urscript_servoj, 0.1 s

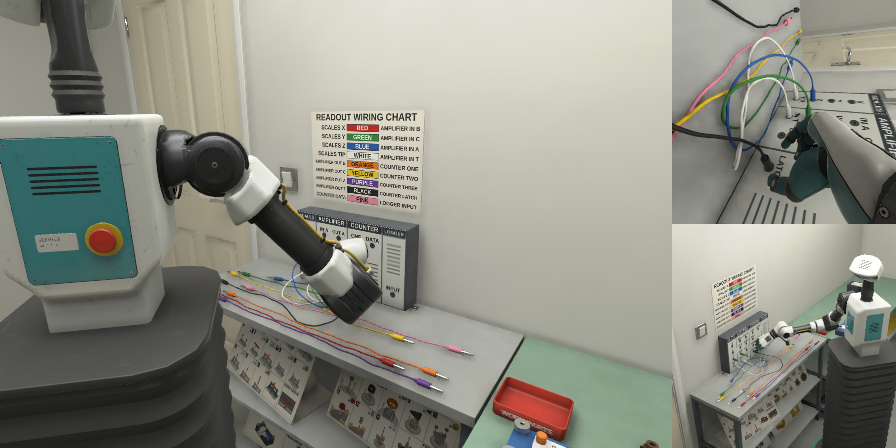R joints -5 41 92 38 -31 -55, 486 -500 76, 48 -52 -71, 74 68 0, 25, tips 15 19 124, 15 75 125, 6 44 69, -10 40 61, -22 40 56. Torso joints 421. Base. Camera -669 -258 595, 95 -17 -28, -18 -98 -2
servoj([-0.0839, 0.7217, 1.6110, 0.6576, -0.5428, -0.9598])
rq_move(188)
set_thumb([0.015, 0.019, 0.124])
set_index([0.015, 0.075, 0.125])
set_middle([0.006, 0.044, 0.069])
set_ring([-0.010, 0.040, 0.061])
set_little([-0.022, 0.040, 0.056])
set_torso([0.421])
set_base([0.000, 0.000, 0.0000])

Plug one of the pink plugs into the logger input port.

servoj([-0.1775, 0.8064, 1.7727, 0.5518, -0.5771, -0.7446])
set_index([0.015, 0.074, 0.125])
set_middle([0.006, 0.044, 0.074])
set_ring([-0.010, 0.040, 0.064])
set_little([-0.022, 0.040, 0.058])
set_base([0.000, 0.000, -0.0001])
